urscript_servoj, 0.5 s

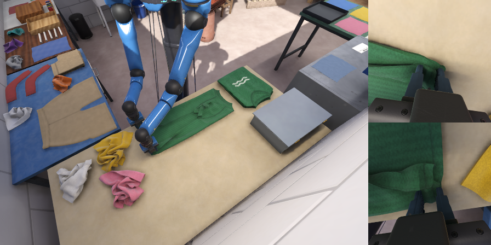R joints -19 15 89 0 -104 -31, 501 -66 817, 0 0 -100, 77 -64 0, 26. L joints -13 41 47 -1 -90 63, 638 95 818, -3 3 -100, 77 -64 -5, 26. Torso joints 677. Base. Camera 936 454 1792, -48 -21 -85, -31 95 -6
servoj([-0.3403, 0.2621, 1.5492, 0.0020, -1.8091, -0.5354]) # right
rq_move(184) # right
servoj([-0.2215, 0.7117, 0.8195, -0.0234, -1.5728, 1.0999]) # left
rq_move(185) # left
set_torso([0.677])
set_base([0.000, 0.000, 0.0000])

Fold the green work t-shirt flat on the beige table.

servoj([-0.3512, 0.2546, 1.5531, 0.0016, -1.8084, -0.5314]) # right
rq_move(226) # right
servoj([-0.2134, 0.6925, 0.8478, -0.0202, -1.5872, 1.0910]) # left
rq_move(233) # left
set_base([0.000, 0.000, -0.0005])
